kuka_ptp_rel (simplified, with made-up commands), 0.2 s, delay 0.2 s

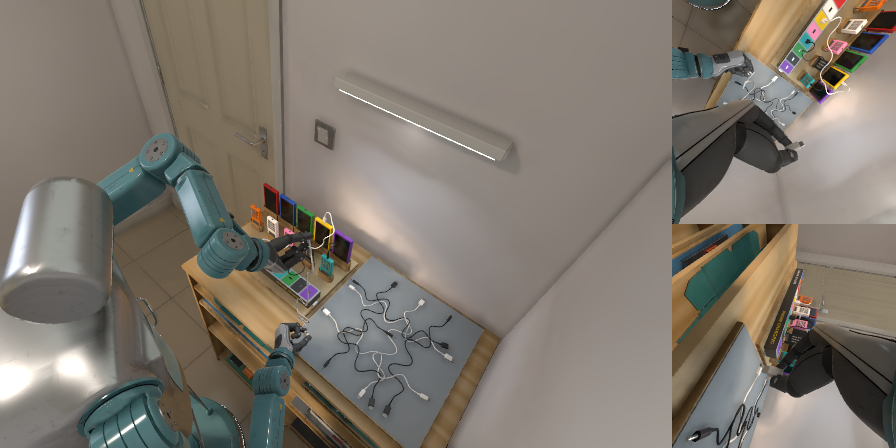R joints 14 41 -42 123 10 -34 -36, 468 -123 884, 83 -6 -56, 13 99 9, 3, tips 14 34 124, 16 58 125, 6 45 63. L joints 127 -6 -90 96 68 -93 -75, 488 -86 1247, 100 3 0, 0 7 100, 0, tips 15 -36 124, 16 -56 125, 7 -45 63. Torso joints 319. Base. Camera 163 -501 1843, 49 50 -71, 77 -63 9

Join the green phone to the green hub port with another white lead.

R: PTP_REL {A1 11.42, A2 5.82, A3 -5.02, A4 0.18, A5 13.44, A6 1.82, A7 -4.79}
R: GRIP(0.4)
